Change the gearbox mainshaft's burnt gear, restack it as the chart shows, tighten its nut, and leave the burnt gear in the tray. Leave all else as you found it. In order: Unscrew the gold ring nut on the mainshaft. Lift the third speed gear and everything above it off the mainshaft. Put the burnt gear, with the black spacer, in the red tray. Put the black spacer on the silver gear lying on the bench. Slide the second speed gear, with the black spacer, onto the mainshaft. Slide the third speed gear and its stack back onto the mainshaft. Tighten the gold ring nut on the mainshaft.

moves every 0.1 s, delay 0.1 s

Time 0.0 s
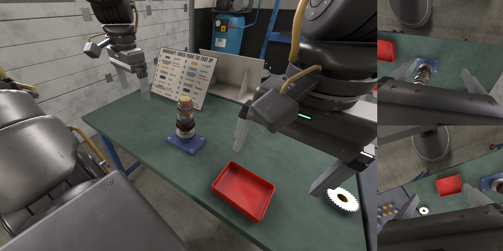C540 R536552286500600500427500568110e574472230 L461556357500600500427500568110e412480315 E542540

hold
B500500502
B500500509
B500500519
B500500528
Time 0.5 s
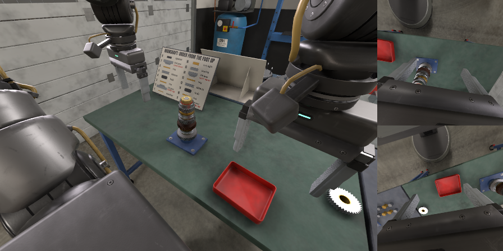C540 R536552286500600500427500568110e574472230 L461556357500600500427500568110e412480316 E542540

L498500500 B500500536
B500500544
R499500500 B500500552
B500500559
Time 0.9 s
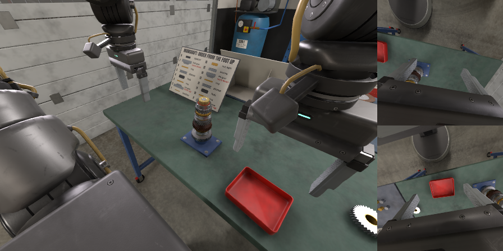C540 R536552286500600500427500568110e574472228 L461556357500600500427500568110e413480317 E542540

L499500499 B500500564
B500500568
B500500573
B500500576
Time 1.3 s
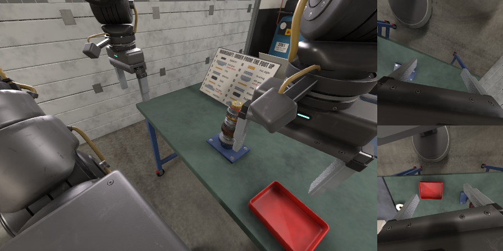C540 R536552286500600500427500568110e574472228 L461556357500600500427500568110e414480317 E542540

B500500580
B500500580
B500500580
B500500580
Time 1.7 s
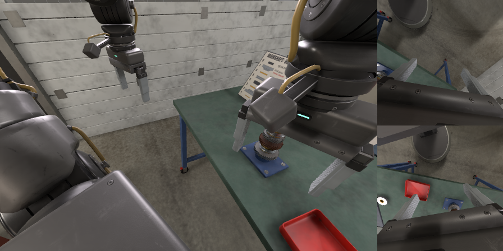C540 R536552286500600500427500568110e574472228 L461556357500600500427500568110e414480317 E542540

L500499499 B500500579
B500500577
B500500572
B500500568
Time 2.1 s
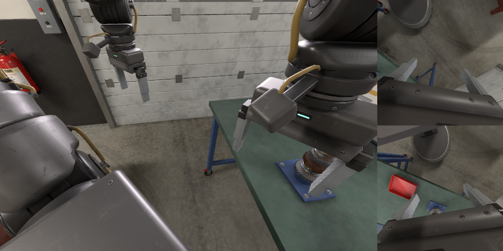C540 R536552286500600500427500568110e574472228 L461556356500600500427500568110e414480317 E542540

B500500561
L501500500 B500500554
B500500547
B500500540
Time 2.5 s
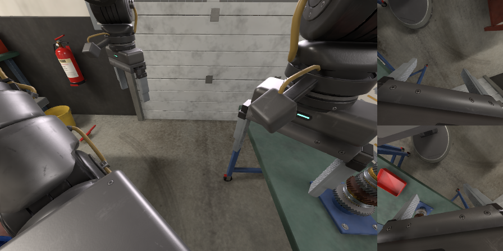C540 R536552286500600500427500568110e574472229 L461556357500600500427500568110e413480316 E542540

B500500533
B500500524
L501500500 B500500514
R502500499 L503499500 B500500506
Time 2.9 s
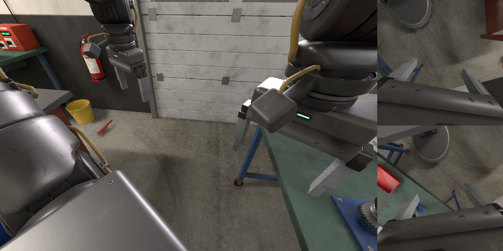C540 R536552286500600500427500568110e574472230 L461556357500600500427500568110e412480315 E542540

hold
hold
hold
hold
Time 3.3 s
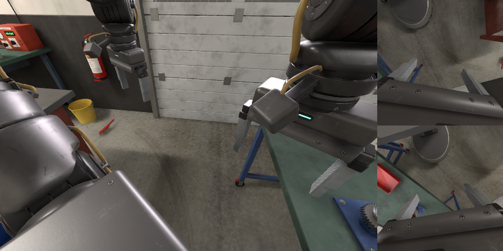C540 R536552286500600500427500568110e574472230 L461556357500600500427500568110e412480315 E542540

E498500
E486500
E462501
E431501
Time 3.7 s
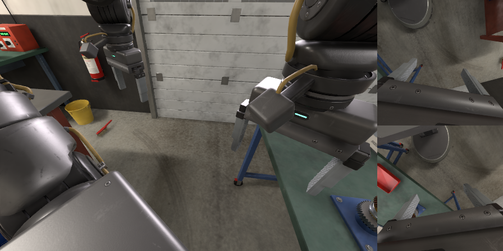C540 R534552287500600500425500566110e574472232 L457556355500600500425500566110e409480312 E541540

E399501
E373502
E355502
E346502
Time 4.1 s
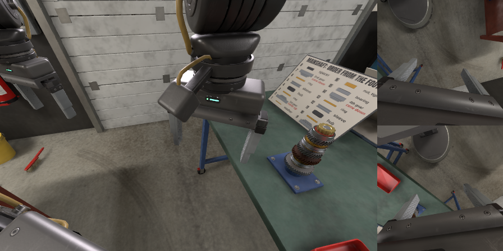C540 R506552295500600500404500527110e565471263 L407556325500600500404500527110e382480265 E515541

E346502
E355502
E374502
E400501
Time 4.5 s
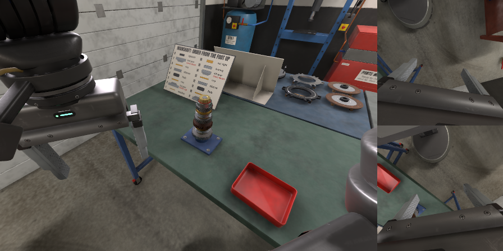C541 R464551284500600500407500462110e531471295 L368556247500600500407500463110e385480184 E477541

E432501
hold
hold
hold
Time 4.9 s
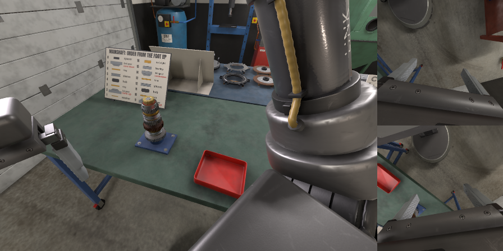C541 R450551271500600500422500437110e510471301 L369556207500600500422500437110e403479152 E461541

hold
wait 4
L500501499501501500500
L499503497503502499500
L498506494505504499500
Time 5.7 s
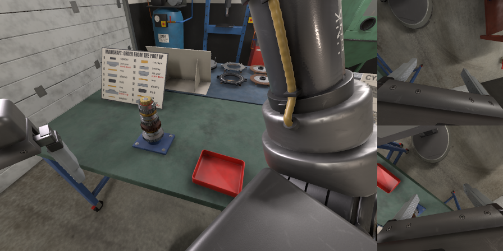C541 R449551271500600500423500436110e509471301 L369556206500600501422500437110e404480151 E460541

L498509492507505499500
L498512492510507498500
L498516494512510498500e489534467
L498520497513513498500e485541467
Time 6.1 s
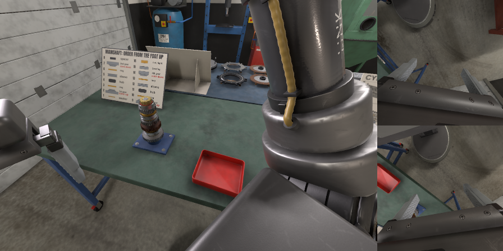C541 R449551271500600500423500436110e509471301 L368560203503599511418509444110e402487141 E460541

L499523502514515498500e483547470
L502525509516517499500e481554472
L504526516517520500500e478558478
L506526524518523502500e474561487
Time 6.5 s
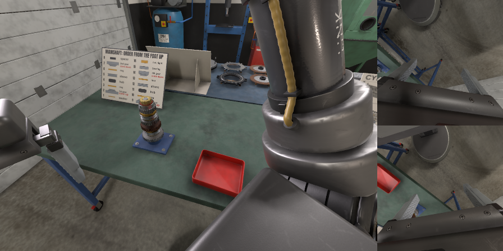C541 R449551271500600500423500436110e509471301 L368569204510594531408521466110e394508128 E460541

L509524532518525503500e470562498
L512521540518527505500e468560507
L516516546518528507500e467556518
L520510550518529509500e466550527
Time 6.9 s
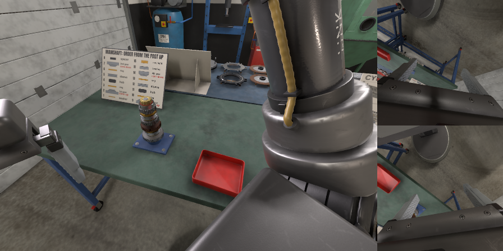C541 R449551271500600500423500436110e510471301 L372580217522584549403521508110e382534126 E460541

L522505551517529510500e467541535
L525501551516530511500e468532541
L527497547515528512500e472524543
L528493544514526513500e475516545
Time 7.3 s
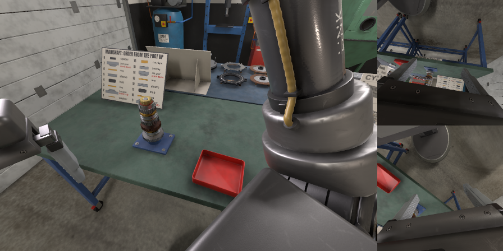C541 R449551271500600500423500436110e509471301 L381583238535574557415500553110e368553141 E460541

L527492538512524513500e479508544
L526491533511522513500e482501541
L524492527509519511500e487497535
L520493522507516509500e490497532
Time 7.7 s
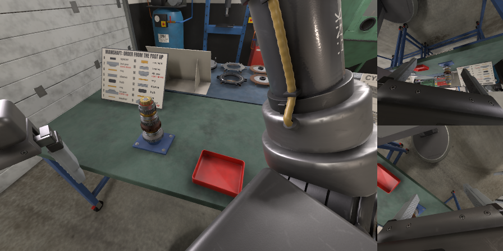C541 R449552271500600500423500436110e509471301 L393580255542571556442474577110e358557160 E460541

L515494516506512507500e493498524
L511496511504508506500e496496517
L506498506502505503500
L502499502501502501500
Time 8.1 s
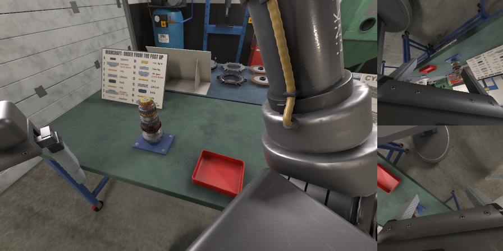C541 R449552271500600500423500436110e509471301 L400578263544572554462461584110e355556171 E460541

hold
hold
hold
R502501509500510500460
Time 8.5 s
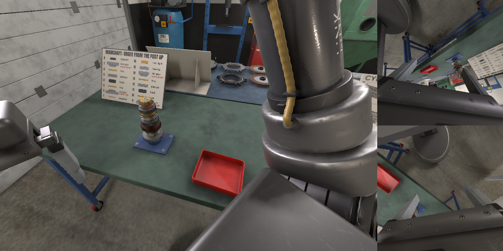C541 R449552271500600500423500436110e509471301 L400578263545571554464460584110e355556172 E460541

R503502519500522500460
R504503530500535500460
R505504538500545500500 L502500502501501500487
R505504542500550500466 L507499509504503504500
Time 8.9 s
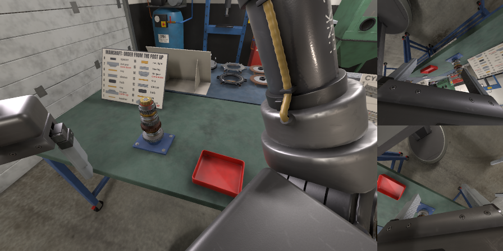C541 R450553278500600500407500462096e510473307 L400578263545571554464460584110e355556172 E460541

R506504543500552500500 L512498518509507509500
R506504543500551500500 L520498529515512514500
R506505543501552500500 L526498538519515518500
R506505543501552500500 L529497543521516521500
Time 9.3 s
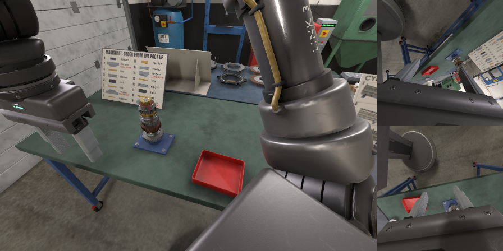C541 R453554296500600499407500537062e514477319 L406577270542569559478445581097e354557180 E460541

R506505543501552500500e512506514 L530496544522516523500
R506504543500552500500e513503510 L530496543522516524500
R506503543500552500500e512502508 L531496543521515525500e507500556
R506504542500551500500e509503509 L530495543520514526500e509491553
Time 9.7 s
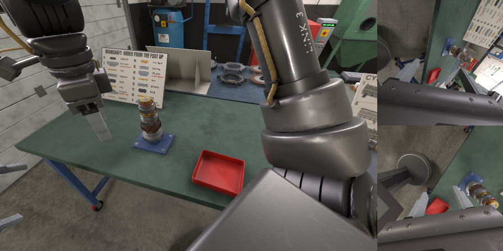C541 R455556315500600500460500592062e519480327 L418575289537561570518422559097e354559203 E460541

R505505542501551500500e507505510 L530496543520513527500e513494553
R505505543501552500500e505504509 L530496544520513527500e518501555
R505504543501552500500e504506510 L529496543519512527500
R506504542501552500500e502507509 L529496543519511528500
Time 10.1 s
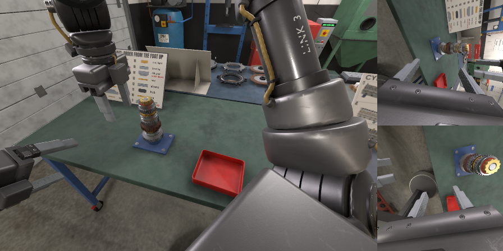C541 R458558333500600500536500593062e522482331 L432574307530552580558424528097e360557226 E460541

R506505542500552500500e500507508 L530497543518510529500
R506504543500552500500 L530497543518509530500
R505504543501551500500e496510509 L530496543518508530500
R505505542501550500500e494509507 L529497542517507530500
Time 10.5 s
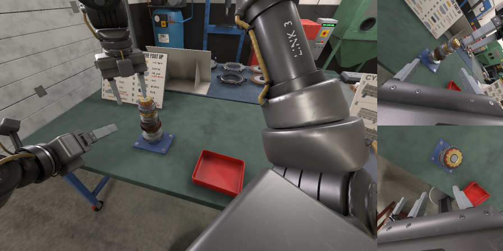C541 R461560351500600499591500541062e523486335 L445572326524540588587452498097e372562247 E460541

R505504538501547500500e492510507 L526497538515506529500
R504502530500538500500e492506503 L520497530512504523500
R502502521500527500500e493503501 L514498521509502516500
R501501510501513500500 L506499510505501508500
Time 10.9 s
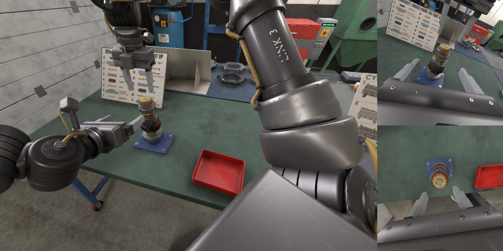C541 R463561368500600499597500474062e520489337 L456570342519529594598492483097e384571259 E460541

L502499503
hold
hold
R500499500500500500500
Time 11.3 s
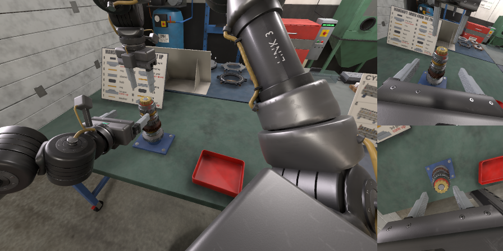C541 R463562371500600500593500463062e519490338 L458570345518526595598500482097e386574261 E460541

hold
R500503499500500500495
R500510498
R501518498500500500490
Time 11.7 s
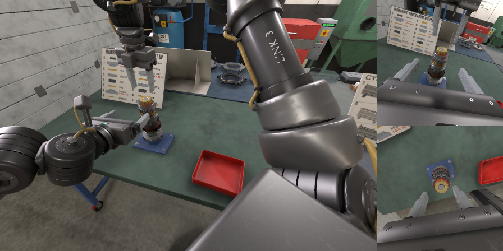C541 R463562370500600500593500463062e519490338 L458570345518526595598500482097e386574261 E460541

R501524498
R501524498
R500519498
R500512499 L500500499
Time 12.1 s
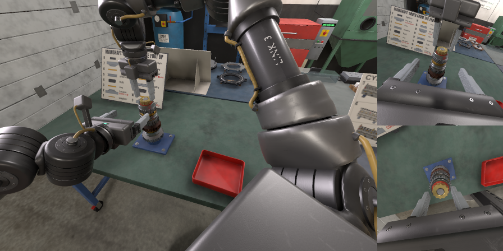C541 R463571369500600500593500463052e521494343 L458570345518526595598500482097e386574260 E460541

hold
hold
R500500500500500500476
hold
hold
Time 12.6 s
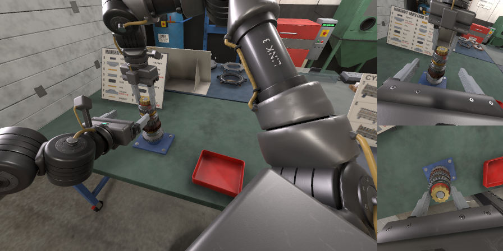C541 R463574369500600500593500463052e522496345 L458570344518526595598500482097e386574260 E460541

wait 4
R499500499 L499500500
hold
hold
hold
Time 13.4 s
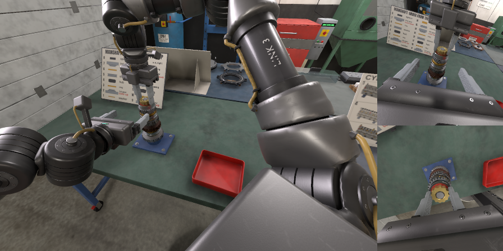C541 R463575369500600500593500463040e521496344 L458570345518526595598500482097e386574260 E460541

R499500500500488500500
R499500500500475500500
R499500500500462500500
R499500500500451500500e499497497
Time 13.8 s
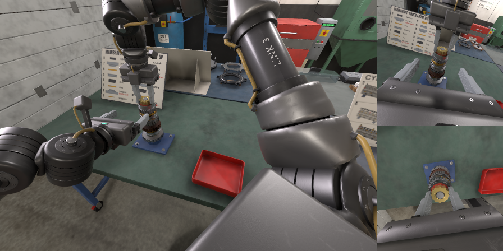C541 R463575370500600500599500485040e521495344 L458570345518526595598500482097e386574260 E460541

R499500500500446500500e500500500
R499500500500446500500
R499500500500447500500e500500500
R499500500500447500500e500503502
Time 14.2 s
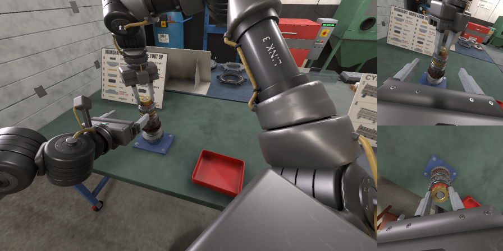C541 R463575369500600500580500560040e521494343 L458570345518526595598500482097e386574260 E460541

R500500500500447500500 L500500500
R500500500500447500500e500501501
R500500500500447500500
R500500500500446500500e500501501
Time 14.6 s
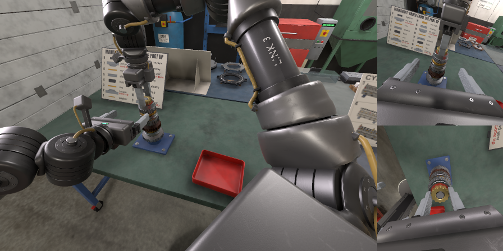C541 R464574369500600500514500599040e521494343 L458570345518526595598500482097e386574260 E460541

R500500500500446500500e500502502
R500500500500446500500
R500500500500446500500e499501501
R500500500500446500500
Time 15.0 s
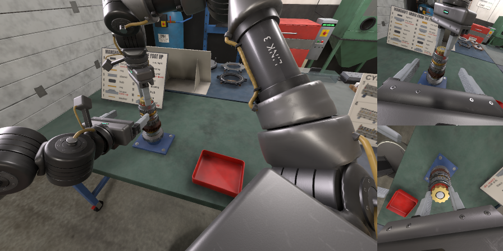C541 R464574369500600500439500579040e521494343 L458570345518526595598500482097e386574260 E460541

R500500500500447500500
R500500500500450500500
R500500500500469500500
R500500500500488500500
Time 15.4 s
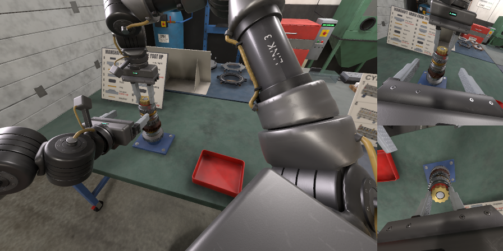C541 R464574369500600500401500517040e521492342 L458570345518526595598500482097e386574261 E460541

hold
hold
R499500500500523500510
R499500500500546500509
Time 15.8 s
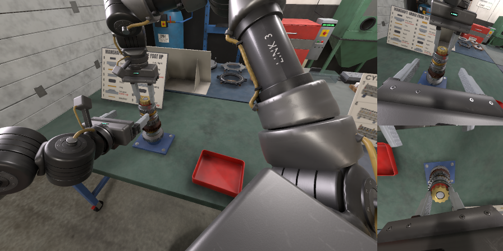C541 R464574369500600500401500517040e521492341 L458570345518526595598500482097e386574260 E460541

R500500500500556500500
R500500500500556500500
R500500500500555500500
R500500500500556500500e500506505
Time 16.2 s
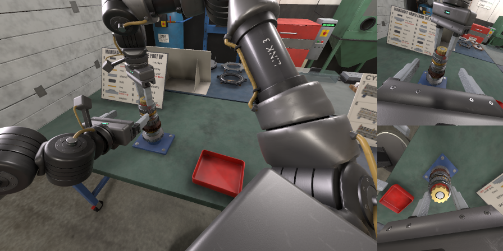C541 R464574369500600500444500583049e522496344 L458570344518526595598500482097e386574260 E460541

R500500500500556500500e500503502
R500499500500556500500e500499499
R500500500500556500500e500500500
R500500499500556500500e500499500
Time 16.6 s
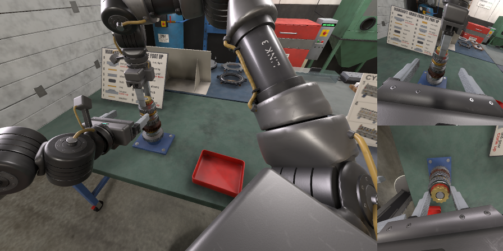C541 R463574369500600500523500597049e522497346 L458570344518526595598500482097e386574260 E460541

R500500500500556500500e500499499
R500499500500555500500
R500499500500555500500e500501500
R500500500500555500500e500499499
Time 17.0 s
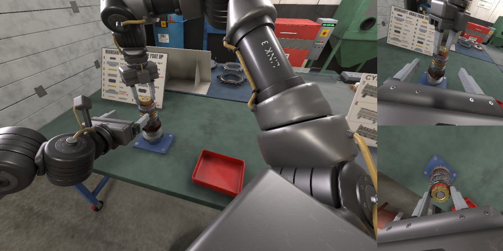C541 R463574369500600500588500548049e522498346 L458570345518526595598500482097e386574260 E460541

R500500499500555500500e500498499
R500500499500555500500e500500500
R501500500500556500500e500499500
R501500500500556500500e499499500
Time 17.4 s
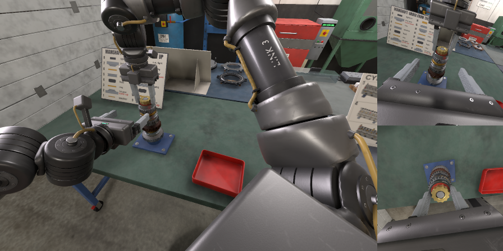C541 R463574369500600500595500469049e522497346 L458570345518526595598500482097e386574260 E460541

R500499500500556500500e499500500
R500500500500555500500e499501500
R500500500500555500500e499501501
R500500499500555500500e499499500
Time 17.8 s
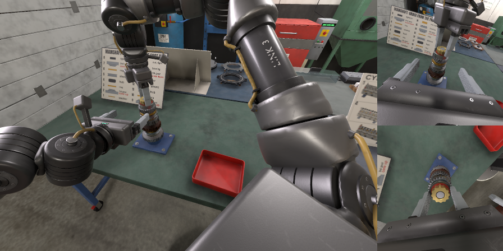C541 R463574370500600500541500409049e522497346 L458570345518526595598500482097e386574260 E460541

R500500500500556500500e499500500
R500500500500555500500e499500499
R500500500500555500500e500499499
R500499499500556500500e500500500
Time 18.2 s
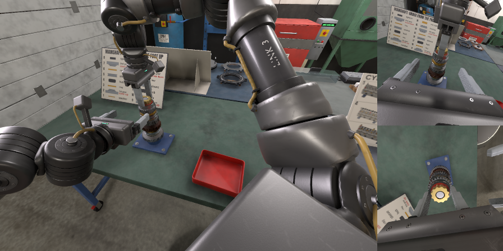C541 R463574369500600500461500408049e522497346 L458570344518526595598500482097e386574260 E460541

R500499499500555500500
R500500500500552500478e500505504
R500501501500532500500
R500500500500506500500
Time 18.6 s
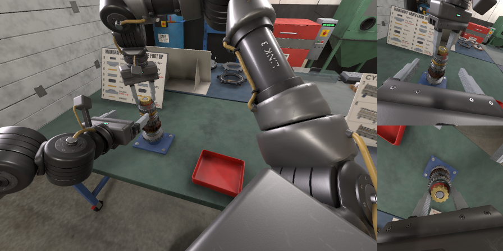C541 R463574369500600500408500461048e522499346 L458570344518526595598500482097e386574260 E460541

R500500499500477500500
R500500499500455500500e501491493
R500500499499445500500
R500500499499444500500
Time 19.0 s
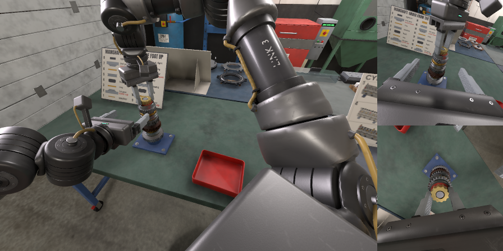C541 R463574370500600500431500428040e521497345 L458570344518526595598500482097e386574260 E460541

R501500499500444500500
R501500499500443500500e501498499
R501500500500444500500
R501500500500444500500e500502502
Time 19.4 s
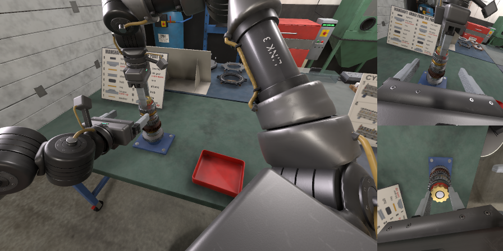C541 R463574369500600500508500400040e521494343 L458570344518526595598500482097e386574260 E460541

R501500500500445500500
R501500500500445500500e500500500
R500500501500444500500e499501501
R500500501500444500500
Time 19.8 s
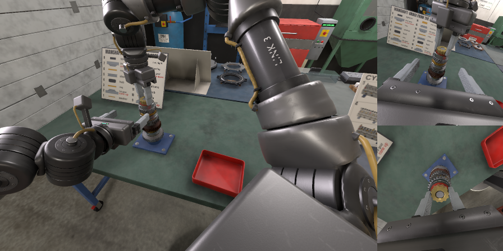C541 R463574369500600500579500438040e522494343 L458570345518526595598500482097e386574260 E460541

R500500501500444500500e499500500
R500500501500445500500
R500500501500444500500e499501500
R500500501500443500500e499502501
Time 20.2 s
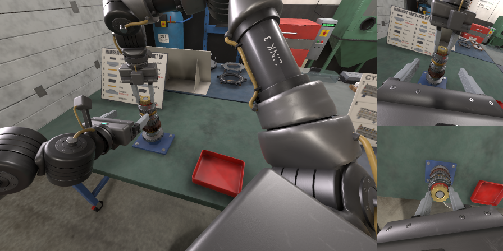C541 R464574369500600500599500516040e522494343 L458570345518526595598500482097e386574260 E460541

R499500501500444500500
R498500501500444500500e498500500
R498500501500443500500e499503503
R498500501500443500500
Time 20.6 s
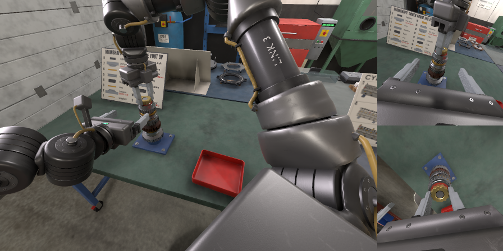C541 R464574369500600500554500584040e521494343 L458570345518526595598500482097e386574261 E460541

R498500500500444500500e500501500
R498500500500444500500
R498500500500444501500e500500500 L499500500
R498500500500444501500e500502502
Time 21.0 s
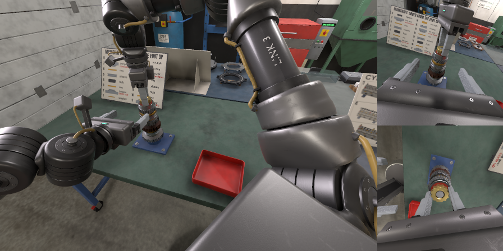C541 R464574369501600500475500597040e521494343 L458570344518526595598500482097e386574260 E460541

R498500499500444500500
R498500499500443500500e500500500
R498500499499443500500
R498500499499447500500
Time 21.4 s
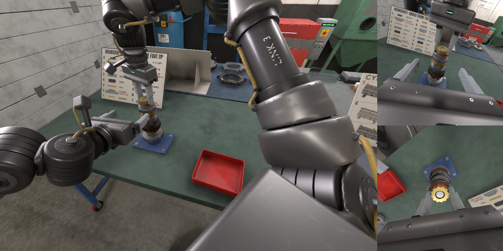C541 R464574370500600500411500546040e521494342 L458570344518526595598500482097e386574260 E460541

R499500499500467500500 L500500500
hold
hold
hold
